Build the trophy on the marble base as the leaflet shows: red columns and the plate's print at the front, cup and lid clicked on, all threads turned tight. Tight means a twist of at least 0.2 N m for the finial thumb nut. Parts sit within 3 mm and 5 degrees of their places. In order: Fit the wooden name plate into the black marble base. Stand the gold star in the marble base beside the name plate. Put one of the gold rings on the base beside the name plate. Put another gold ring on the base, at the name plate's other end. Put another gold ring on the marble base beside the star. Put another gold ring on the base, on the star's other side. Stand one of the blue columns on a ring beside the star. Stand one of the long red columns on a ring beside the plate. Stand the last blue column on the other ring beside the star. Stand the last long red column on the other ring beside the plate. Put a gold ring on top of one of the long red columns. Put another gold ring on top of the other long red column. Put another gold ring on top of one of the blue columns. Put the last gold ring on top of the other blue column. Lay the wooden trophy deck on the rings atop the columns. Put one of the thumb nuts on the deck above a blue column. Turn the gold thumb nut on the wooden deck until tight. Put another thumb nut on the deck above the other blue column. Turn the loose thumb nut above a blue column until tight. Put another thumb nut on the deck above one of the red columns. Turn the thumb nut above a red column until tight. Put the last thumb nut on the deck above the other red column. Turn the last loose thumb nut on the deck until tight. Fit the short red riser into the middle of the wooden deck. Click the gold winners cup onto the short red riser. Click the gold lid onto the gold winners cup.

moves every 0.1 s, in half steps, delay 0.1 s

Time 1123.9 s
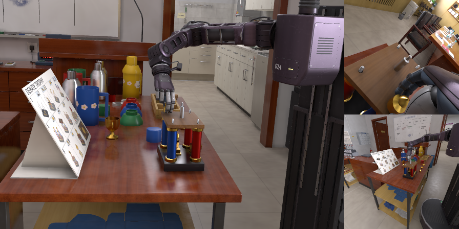C513 R497576598500600501537501407027t513520605i520559605m506559605r492534555l482532549e520516673

R504498497500440500500t500501499i499500500m500499499
R504500497502492500500t500508498i499498500m499497499r500500499e496496493
R504500499502548502500t501516495i499494498m499494497r500500497l500500498e514490532
R504498501502586502500t502520494i499492498m499492497l501500498
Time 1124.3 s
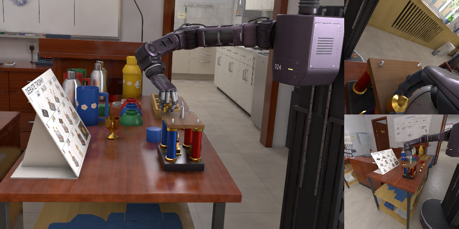C513 R497576598500600500573500431021t513522604i519556605m505555605r492534555l482533550e515518664

R504498501500604500500t503520493i499492497r500500498l501500498
R504498499498604500500r500500498l501500498
R504498497498594502500i499490497m500492497r500500498e529480545
R504498497500588500500r500500498l500500498
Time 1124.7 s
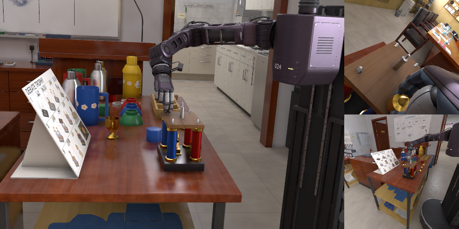C513 R497576599500600501514501401017t511525604i519555605m504553604r492534552l483533547e522516676

R505498495498584500500r500500498l500500498e519504523
R503498495498584500500e513524514
R504498497498586502500t505520493r500500498l500501498
R502498498498596502500
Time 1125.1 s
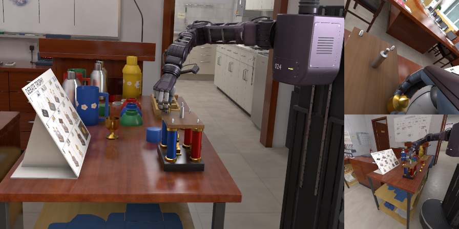C513 R497576599501600501455501411017t510524604i520554605m505553604r492534550l482533545e525516681

R501498496498598502500t504514496i499494498m500495498
R501496496498578502500t501504499i500498499m500498499r500500501l500499501
R501496496498540502500t499499500i500501500m500501500
R501498494500474500500t500497500i500503500m500503500e507486513
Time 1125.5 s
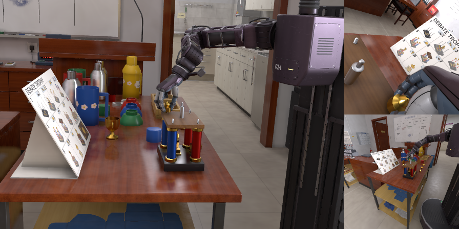C513 R497576599500600501410501456018t511524604i520555605m505553604r492534549l482534544e522521676

R501500496500420500500t501497500i500504500m500504500
R502498500500402500500i500502500
R502498500500408500500e512474520
R502498498498412500500t501499500i500501500m500502500r500500502l500500501
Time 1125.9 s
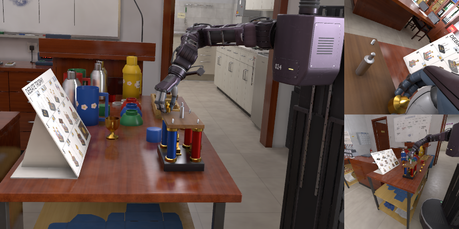C513 R497576598501600501429501430025t510520604i520558605m505556604r492534550l482533545e525517680

R500498498498416500500r500500503l500500503
R500498498498416500500i500501501m501502501r500500503
R502498498500408500500t501499501i500501501r500500503
R504498497500398500500t501502501i500499501m500499501r500500503l500500503
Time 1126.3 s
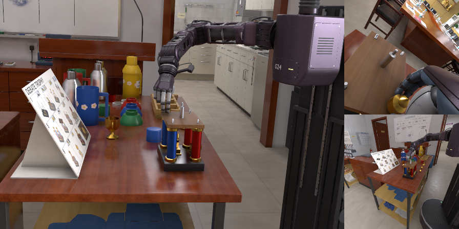C513 R497576598500600501491501400027t511519604i520559605m505559605r492534552l482533547e524515679

R503498495500390498500t501505500i500495500m500495500
R504498497500388498500t501506500i500494500m500495500e459512425
R504498497500418500500t500503499i500498499m500499499
R504498497500464500500t501508498i499496499m500498499r500500499l501500499
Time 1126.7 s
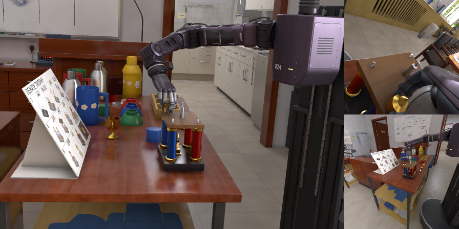C513 R497576598500600500563500423021t513522605i520556606m505556605r492534555l482533550e517518667

R504500499500520500500t501516495i499492498m500494498r500500497l501500498
R504500499500570502500t501518495i499492498m500494498
R504498499502598502500t501516495r500500498l501500498e536484566
R504498499500606500500t503517494i499491497m500495498r500500498l500500498
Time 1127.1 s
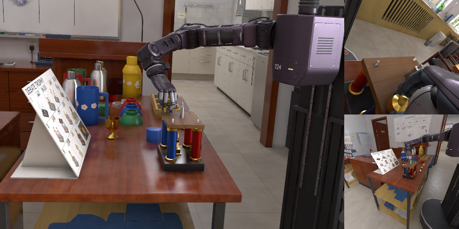C513 R497576598500600500564500423018t512523604i520555605m505553604r492534553l483533549e518518669

R502498500498598500500t505519494m499494498r500500498l500500498
R504498497498590500500i498491497r499500498l500500498
R504498497500584500500t506519494m500494497r499500498l500500498
R504498497500584500500i498490497r500500498e513510516
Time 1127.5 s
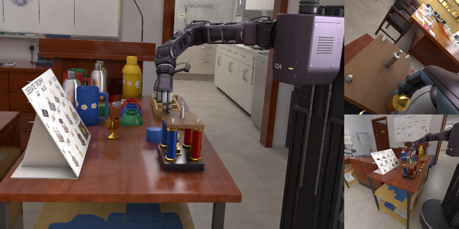C513 R497576599500600501490501400017t510525604i520555605m505553604r492534551l482533546e524515679

R503498495498586502500
R503498495498594502500r500501498l500501499
R501498496498600502500t506517494i498491497m499494498r500501499
R501496496498586502500t503508498i499496499m500497499
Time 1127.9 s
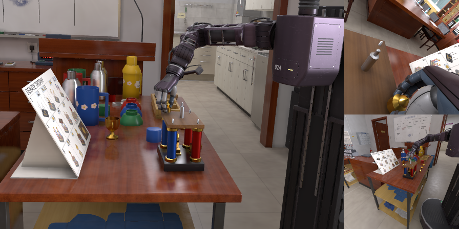C513 R497576599501600501433501426017t510525604i520555605m505554604r492534549l482533544e525517680

R501496496498560502500t500499500i500501500m500501500r500499501l500499501
R499498496500502502500t500498500i500503500m501503500
R501498496502438500500t501496500i500505500m500505500
R504500497502406500500t501498500i500504500
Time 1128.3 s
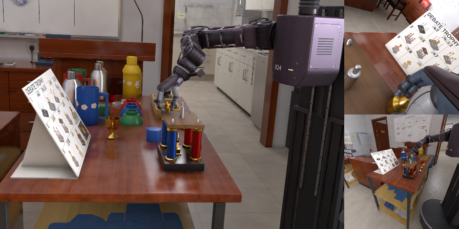C513 R497576598500600500410500456021t509522604i520556605m505555604r492534549l482533545e522520676

R502500500500404500500m500501500e518472527
R500498500498410500500t501499500m500501500r500500502l501500501
R500498498498414500500m500501501
R500500498500416500500t502499500r500501504l500501503
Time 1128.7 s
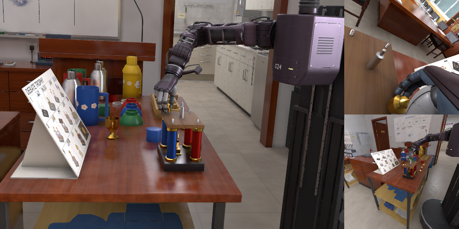C513 R497576598500600501457501410027t510520604i520560605m505558604r492533550l482533545e525516681

R500498498500412500500m500501501l500500503
R504498497500402498500r500501503l500500503
R504498497498394498500t501505500i500496500m500495500r500500503l500500502e465510446
R504498497498388498500
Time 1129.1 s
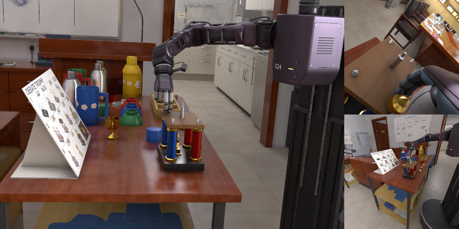C513 R497576599500600501520502402028t512519604i520560605m505560605r492534554l482533549e522516676

R504498497500402500500t500504500i500496500m500495500l500500501
R505498497500444500500t500501500i500499500m500499500
R504498499t500509498i499497499m500497498r500500499l500500499
Rt500518495i499493498m500494497r500500497l501500498
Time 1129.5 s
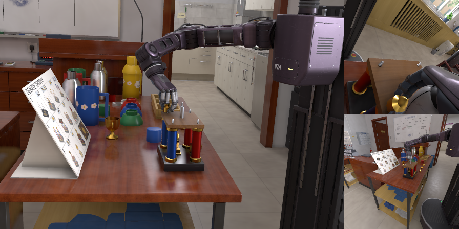C513 R497576598500600499574500433022t514521605i520556605m505555605r492534556l482533550e515518664

Rt500516495i499494498
R504500497502502500500i499494499m500493498r500500498l501500498
R504500497502534502500t500514496r500500498l500500498
R502500498502576502500t501516495i499493498r500500498l500500498e527488556
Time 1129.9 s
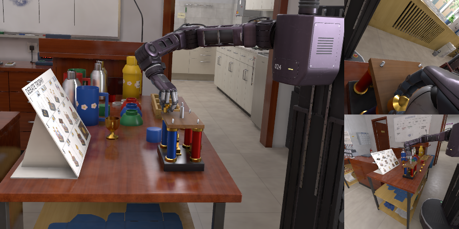C513 R497576598500600500575500434019t513523604i520555605m506554605r492534553l483533548e515518664

R502498500500600502500t501519494i499493498m499492497r500500498l500500498
R502500500498606500500t501517495i499494498m499493497r500500498
R500500498498596500500t501518494i499493498m499492497r499500498l500501498
R500500498500586500500t502520493i499492498m500491497r499500498
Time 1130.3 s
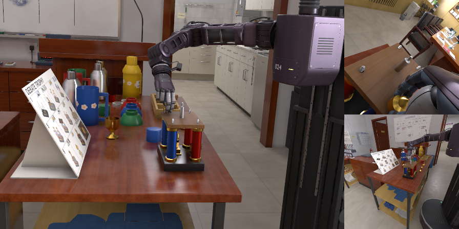C513 R497576598499600501520501402018t512523604i520554605m505554605r492534550l482533545e522516676

R502500498500582500500r500501498
R502500498498584500500l500501499e516514517
R502500498498588500500
R500500498500596500500
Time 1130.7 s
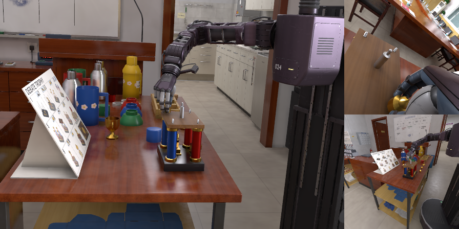C513 R497576598500600501460501408018t512524604i520554605m505554605r492535548l482534544e525516681

R500500498500600500500t503517495i499493498m499491497r500501499
R498498498500586502500t501507498i500497499m500496499
R498500498500558502500t500499500i500501500m500501500r500499500
R500500498502496500500t500498500i500503500m500503500r500499501
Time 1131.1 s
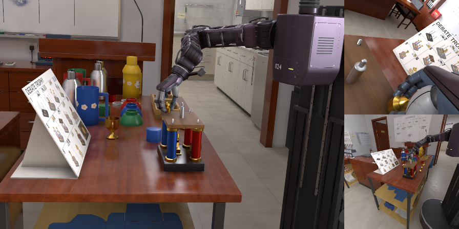C513 R497576598500600500412500452019t512523604i520554605m505555605r492535547l482535543e523520677

R502500500502432500500t501497500i500505500m500505500e521478533
R502500502502404500500
R500500502500406500500e514472522
R500500498500410500500i500501500m500501500r500500502l500500501
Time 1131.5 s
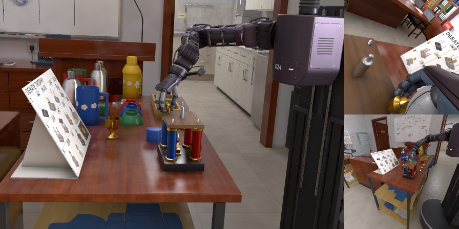C513 R497576598500600501425500434026t512520604i520557605m505558605r492534548l482535543e525518680

R500498498500414500500i500501500r500500503l500499503
R500498498500416500500
R500498498500412500500l500499504
R502498498500402498500r500500502
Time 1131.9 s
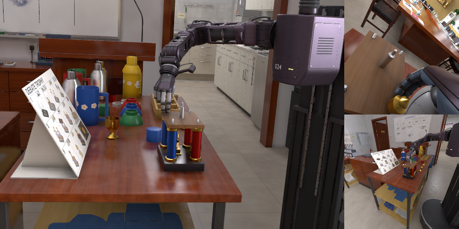C513 R497576598500600501487501401028t512519604i520559605m505560605r492534551l482534546e524515679

R504500497500392498500t501505500i500496500m500495500r500499504l501499503
R504498497500388498500e459512429
R504498497500404500500i500496500m500494500
R504498497500450500500t500501500i499500500m500499499l500500501
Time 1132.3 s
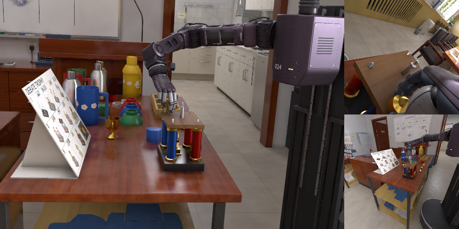C513 R497576598500600500559500419022t513522604i520557605m505556606r492533554l482533549e517518668

R504500499500504500500t500508498i499498499m500497498l500501500
R502500500502558502500t501516495i499494498m500494497r500500498l500500498
R502500500502592502500t501516495e533488563
R504498499500604500500t502516495i499494499m499494498r500500497l500500498
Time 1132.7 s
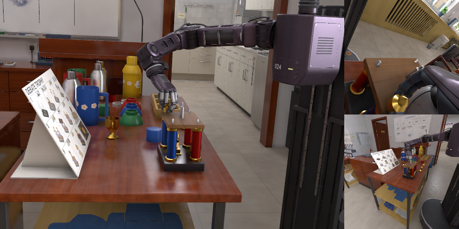C513 R497576598500600500562501421019t512523604i520555604m505554604r492533555l482533549e517518667

R504498499498600500500t503517494i499492498m499493497l501500498
R504498499500594500500t504518494m499492497r500500498
R504498497500586500500t504519494i499491497m500491497r500500498l500500498
R504498497500584500500r499500498l500500498
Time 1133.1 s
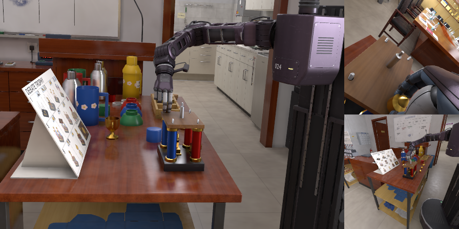C513 R497576599500600501495501400018t512524604i520555605m505553604r492533552l483533547e524515679

R504498497498586502500e510520508
R504498497498592502500r500501498l500501498
R502498498498600502500
R501498496498592502500t502511497i499495499m500495498r500500499
